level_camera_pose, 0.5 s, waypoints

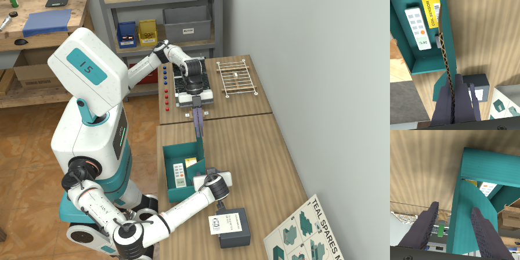R -8 1045 847, -12 65 75, -99 0 -16, 57. L -32 951 976, 7 90 -42, 99 0 15, 2. Base. Camera 1212, -4 69 72, 100 5 0
R498761462488565575401500484057 L492738494507590458599500515002 B500500500

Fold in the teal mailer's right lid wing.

R495761473487564576401500484060 L492740494507591458599500517000
